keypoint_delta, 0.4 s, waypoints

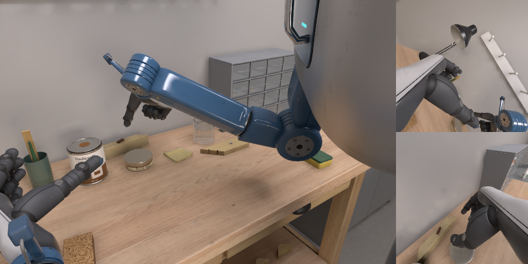R -209 358 856, -47 83 30, 54 0 84, 47, tips 21 19 177, 21 113 178, 9 62 105, -14 57 94, -31 56 84. L -276 267 430, 11 -15 98, 99 0 -11, 136, tips 21 15 175, 30 -148 177, 6 -149 178, -18 -150 173, -40 -147 146. Camera 526, -1 44 90, 100 2 0

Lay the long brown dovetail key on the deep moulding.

done
